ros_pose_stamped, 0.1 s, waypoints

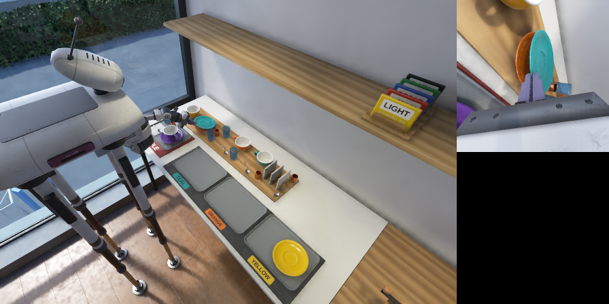R 686 212 76, 76 -22 -61, 59 -17 79, 3. Base. Camera 17 -912 1123, 46 52 -72, 75 -66 1
pose: {position: {x: 0.6860, y: 0.2118, z: 0.0760}, orientation: {x: 0.718, y: 0.539, z: 0.265, w: 0.352}}
gripper: {position: 0.0028}
base: {forward: 0.0000, left: 0.0000, turn_left: 0.000}

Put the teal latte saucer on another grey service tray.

pose: {position: {x: 0.6802, y: 0.2030, z: 0.1196}, orientation: {x: 0.741, y: 0.488, z: 0.254, w: 0.385}}
gripper: {position: 0.0000}
base: {forward: 0.0002, left: 0.0000, turn_left: 0.000}
